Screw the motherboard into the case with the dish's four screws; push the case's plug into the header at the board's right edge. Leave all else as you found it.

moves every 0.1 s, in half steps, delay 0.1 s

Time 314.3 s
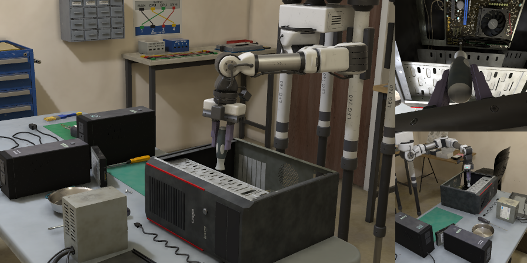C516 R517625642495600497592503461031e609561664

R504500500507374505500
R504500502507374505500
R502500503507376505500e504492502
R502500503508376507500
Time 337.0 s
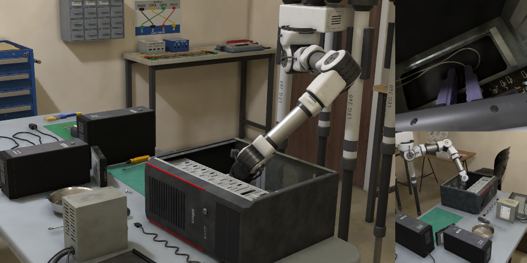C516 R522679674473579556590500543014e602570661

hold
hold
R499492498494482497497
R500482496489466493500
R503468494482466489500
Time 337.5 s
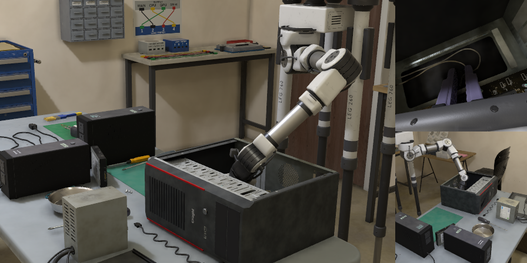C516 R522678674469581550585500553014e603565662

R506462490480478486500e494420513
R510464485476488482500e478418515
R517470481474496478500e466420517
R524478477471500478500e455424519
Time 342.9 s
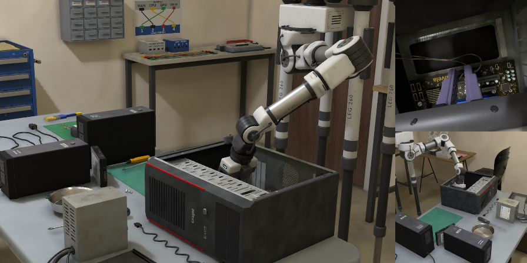C516 R525670667480595526579500562013e611560664

hold
R501504502
R501506502
R500506500
R500504500
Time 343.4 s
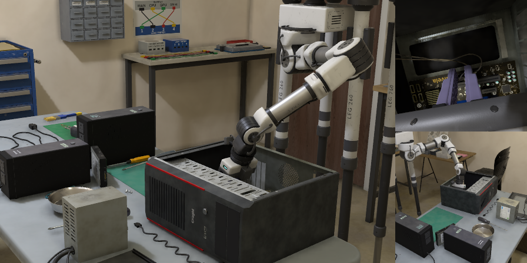C516 R526671667480594526579500562013e611561664

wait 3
R500502500
R502502499
R502502499
R502502499
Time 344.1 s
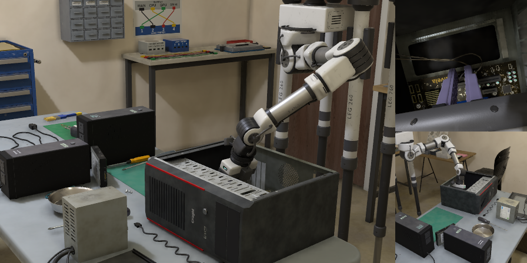C516 R526671667480594526579500562013e611562664

hold
R502504499
hold
hold
hold
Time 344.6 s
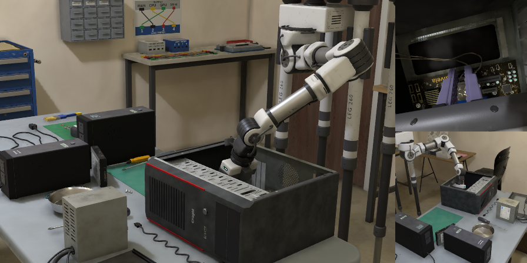C516 R526671667479594526579500562013e611562664

R500504500
R500504500499500498500
R499504503496500498500
R499506503495500496500
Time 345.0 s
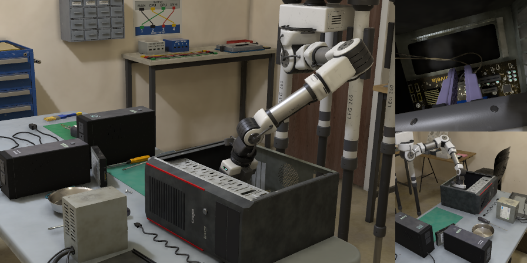C516 R526671667480595525579500562013e610561664

R498506504495500496500
R498506504495500496500
R496508505495500496500
R496508505495500496500
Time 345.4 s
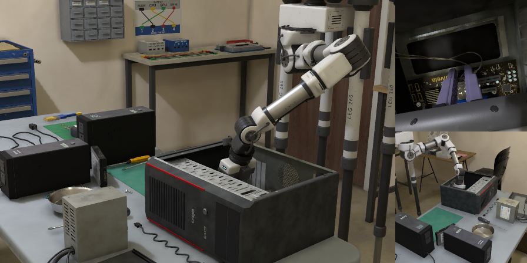C516 R526671667483596521579501562013e607558664

R497508506
R497508506499502498500
hold
hold
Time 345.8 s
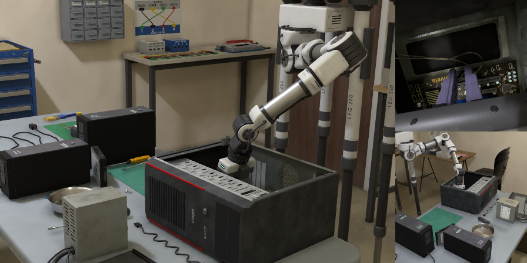C516 R525671667485597519579500561014e605557664

R498508504500500500500
hold
hold
hold
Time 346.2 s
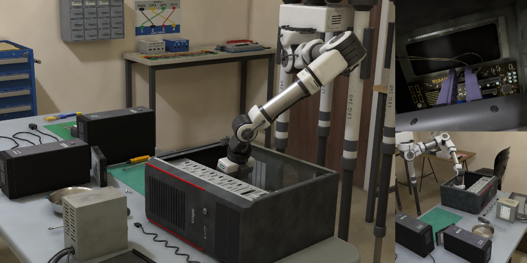C516 R525671667485597519579501561013e605557664

R499504503503500501500
R500502500
hold
hold
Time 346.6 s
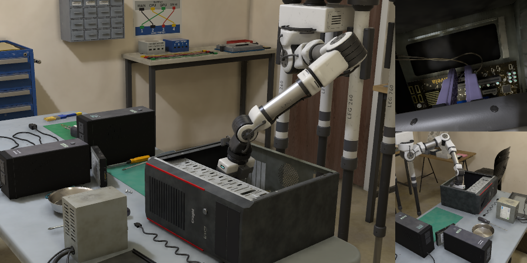C516 R525671667484597520579500561013e606558664

R500502500500500500510
R500502500500500500504
hold
hold
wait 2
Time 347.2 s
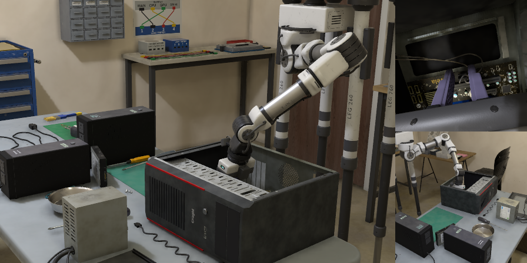C516 R525672667484597520579500561018e606558663

hold
hold
R502500496507500505503
R503500494513500511500
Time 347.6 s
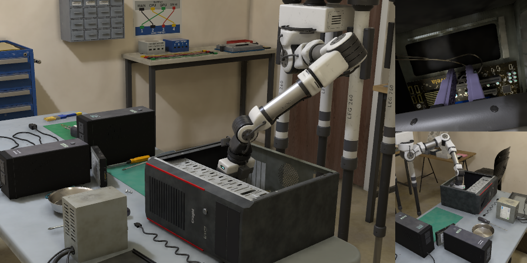C516 R525672667484597520579500561017e607559664

R505500493517500513500
R505500493515500514500
hold
R501500497505500504500
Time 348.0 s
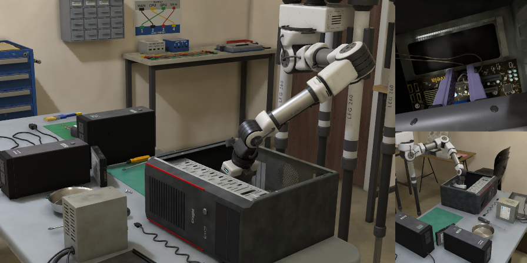C516 R526672666477593529579500561020e614565664

hold
R500500500
hold
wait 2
R500500500500500500497
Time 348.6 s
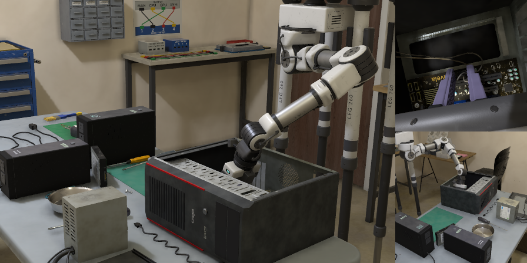C516 R526672666475592531579500561020e615567664

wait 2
R500500500500500500496
hold
R500500500500500500497
hold
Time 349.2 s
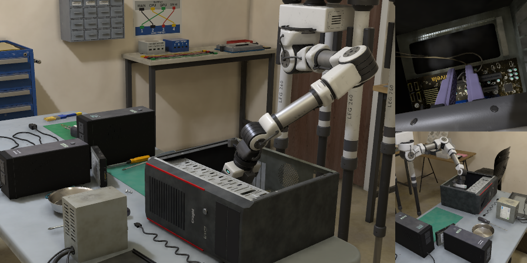C516 R526672666475592531579500561014e615567664

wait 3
R500502500499500498500
R499502503495500496500
R498502504494500494500
R498502504493500495500
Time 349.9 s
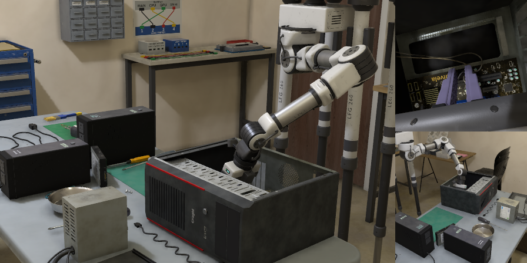C516 R526672666476592530579500561014e614566664

R499502503493500495500
R498502504493500495500
R498504504494500494500
R498504504495500496500
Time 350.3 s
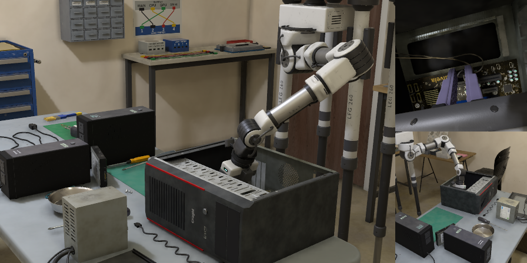C516 R526672667480595525579500561014e610561664

hold
hold
hold
R500502500500500500493
R500502500500500500493
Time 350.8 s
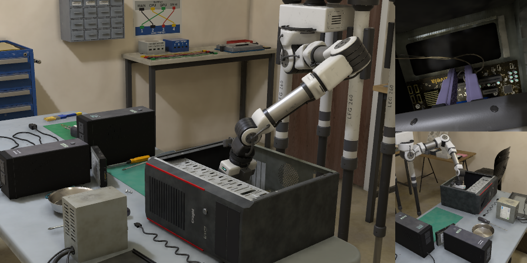C516 R526672667481596523579501561014e609561664

R500502500500500500493
hold
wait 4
R500502500506500503500
R502502499512500509500
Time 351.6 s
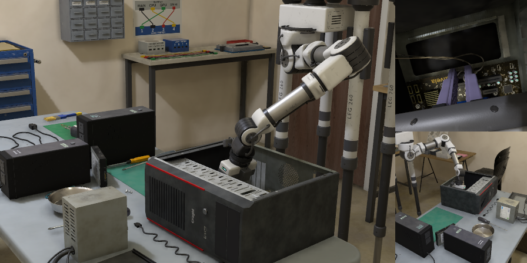C516 R526672667481596523579501561013e609561664

hold
hold
hold
R500508500
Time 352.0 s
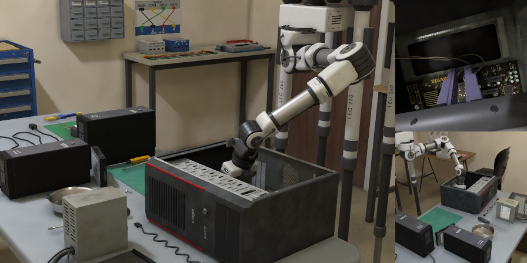C516 R526672667477593528579501561013e613564664

R498512501
R498516501
R498518501
R499522503
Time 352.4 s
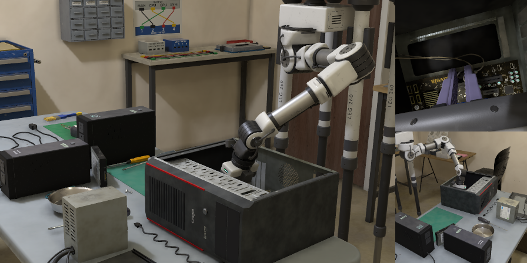C516 R526672667478593528579501561013e612565664

R499526503
hold
R499526503502500499500
R499524503
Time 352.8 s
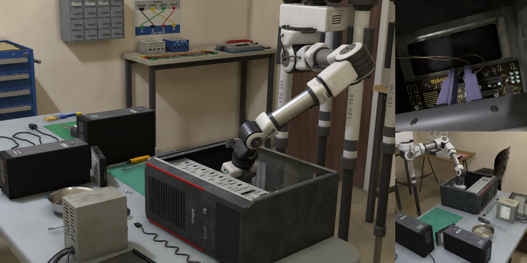C516 R526673667477593528579501562013e612565664

hold
hold
R499516503
R499512503
R501506502
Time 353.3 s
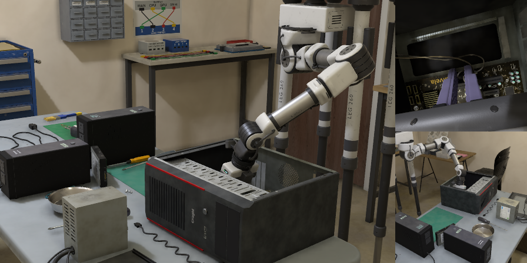C516 R526673667477593528579501562013e612565664

R501500502
hold
hold
R500498500
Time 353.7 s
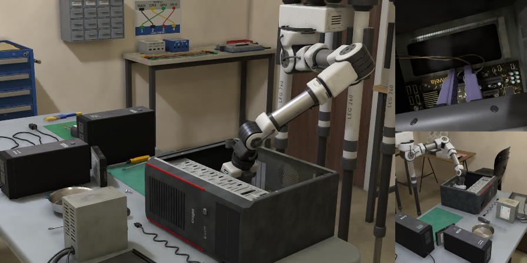C516 R526673667477593528579501562013e613565664

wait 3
R500496500
hold
hold
R500500500
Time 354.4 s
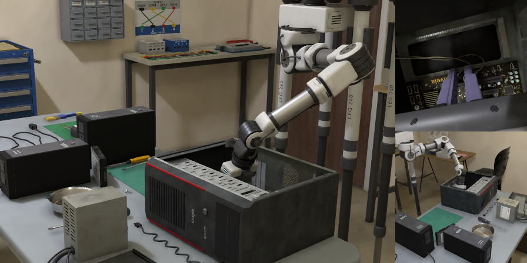C516 R526672667478593528579500561013e612565664

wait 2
R500504500
R500506500
R500506500
hold
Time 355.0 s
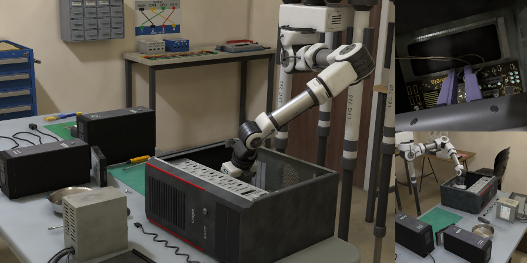C516 R526673667478593528579500561013e612565664

hold
R500508500
R499512503
R499516503
R499518503
R499518503
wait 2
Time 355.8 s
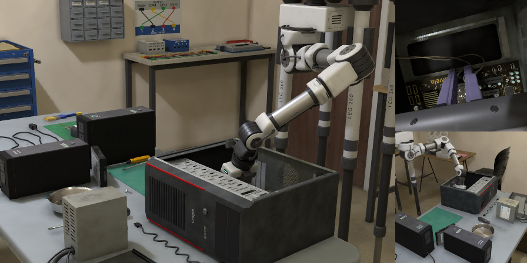C516 R526673667477593528579500562013e612565664

R499514503
R499508503
R501504502
R501500502
R500498500
hold
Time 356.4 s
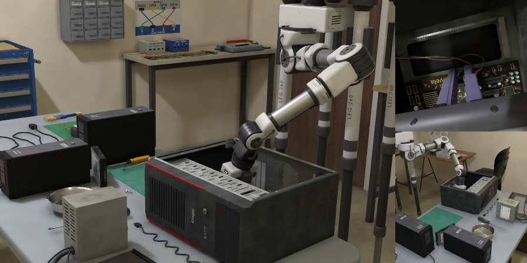C516 R526673667478593528579500562013e613565664

hold
R500498500500500500510
R500500500500500500507
hold
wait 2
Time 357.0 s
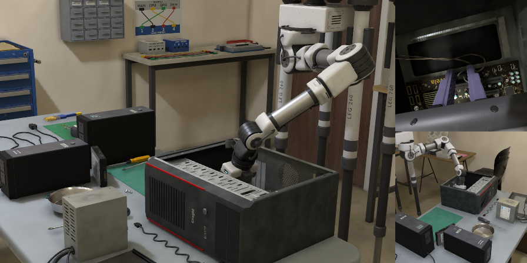C516 R526673667478593528579500562020e612565664

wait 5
R501502502
hold
R500502500
R500502500
hold
hold
Re507510500
Re520534502
